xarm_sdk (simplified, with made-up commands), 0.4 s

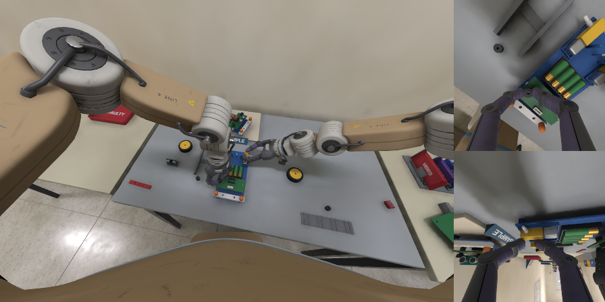R 460 -86 853, 34 64 -69, -88 47 0, 14, tips 0 -15 146, 0 16 147. L 337 24 860, 1 0 -100, 59 -81 1, 9, tips 0 11 145, 0 -14 146. Base. Head 0 54. Camera 93 -2 1383, 58 0 -81, 0 -100 0
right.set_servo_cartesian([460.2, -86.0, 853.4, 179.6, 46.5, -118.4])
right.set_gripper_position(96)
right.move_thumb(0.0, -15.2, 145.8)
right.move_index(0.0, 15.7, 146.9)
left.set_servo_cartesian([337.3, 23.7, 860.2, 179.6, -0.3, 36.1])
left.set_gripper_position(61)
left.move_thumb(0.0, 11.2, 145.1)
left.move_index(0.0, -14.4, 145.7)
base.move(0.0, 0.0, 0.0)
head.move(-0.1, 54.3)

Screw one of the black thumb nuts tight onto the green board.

right.set_servo_cartesian([459.2, -86.7, 848.4, 179.8, 45.9, -118.3])
right.set_gripper_position(103)
right.move_thumb(0.0, -15.4, 145.5)
right.move_index(0.0, 17.5, 148.0)
left.set_servo_cartesian([335.8, 25.0, 860.8, 179.9, -0.1, -17.0])
left.set_gripper_position(0)
left.move_thumb(0.0, -18.5, 126.5)
left.move_index(0.0, 28.4, 116.8)
base.move(-0.1, -0.1, 0.0)
head.move(0.0, 54.3)
